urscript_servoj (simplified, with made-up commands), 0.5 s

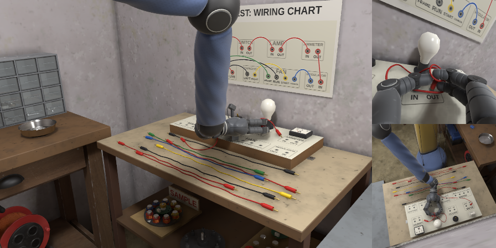R joints 73 30 -136 70 26 -69 -165, 1035 -404 72, 90 -41 -15, -37 -90 24, 2, tips 0 -14 159, 15 6 156, -15 16 160. Torso joints 919. Base. Camera -93 -909 496, 75 58 -32, 60 -80 -4
servoj([1.2788, 0.5264, -2.3777, 1.2229, 0.4552, -1.2051, -2.8841])
rq_move(251)
set_thumb([0.000, -0.014, 0.159])
set_index([0.015, 0.006, 0.156])
set_middle([-0.015, 0.016, 0.160])
set_torso([0.919])
set_base([0.000, 0.000, 0.0000])

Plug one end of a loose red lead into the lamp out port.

servoj([1.2780, 0.5263, -2.3772, 1.2209, 0.4569, -1.2038, -2.8819])
rq_move(217)
set_thumb([0.000, -0.021, 0.158])
set_index([0.015, 0.029, 0.162])
set_middle([-0.015, 0.020, 0.161])
set_base([0.000, 0.000, 0.0003])
